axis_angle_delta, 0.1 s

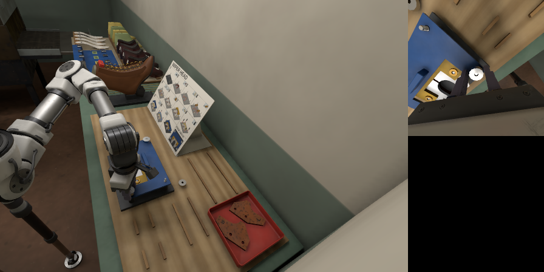R 528 -62 85, 0 -1 -100, -45 -89 1, 36. Base. Camera 533 -443 649, 39 65 -65, 91 -40 15

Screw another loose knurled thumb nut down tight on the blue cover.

position: 0.0 0.0 0.0; rotation: 0.00 0.00 1.00 30.6
base: 0.0 0.0 0.0
